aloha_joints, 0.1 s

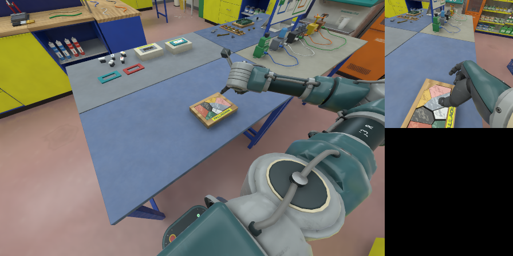R joints 79 99 -85 125 41 -83 136, 425 -503 149, 51 -4 -86, -8 -100 0, 48, tips 15 4 124, 15 90 125, 7 43 74, -10 40 66, -22 39 59. Torso joints 693. Base. Camera 110 -49 545, 48 -35 -81, -59 -81 0
[1.384, 1.734, -1.483, 2.178, 0.715, -1.457, 2.377, 0.50, 0.015, 0.004, 0.124, 0.015, 0.090, 0.125, 0.007, 0.043, 0.074, -0.010, 0.040, 0.066, -0.022, 0.039, 0.059, 0.693, 0.000, 0.000, 0.000]

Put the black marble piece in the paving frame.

[1.387, 1.745, -1.472, 2.178, 0.725, -1.457, 2.361, 0.50, 0.014, 0.004, 0.124, 0.015, 0.090, 0.125, 0.007, 0.043, 0.074, -0.010, 0.040, 0.066, -0.021, 0.039, 0.059, 0.693, 0.000, 0.000, 0.000]
